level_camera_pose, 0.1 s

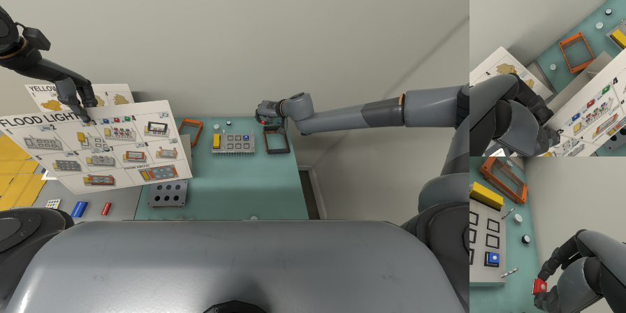R 130 551 479, 7 96 26, -81 -10 57, 6, tips 16 30 124, 25 60 125, 6 45 66, -13 42 59. L -385 312 288, 2 87 -50, 4 -50 -87, 0, tips 17 -37 123, 24 -51 124, 6 -50 125, -14 -42 56. Base. Head 0 62. Camera 689, 0 88 47, 100 0 0
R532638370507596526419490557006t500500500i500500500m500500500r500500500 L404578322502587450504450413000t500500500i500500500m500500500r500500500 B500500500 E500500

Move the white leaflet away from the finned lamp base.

R519640368504596529413489547000t502507498i499494497 L404578322502587450504450414000t503476489i499512495m500511494
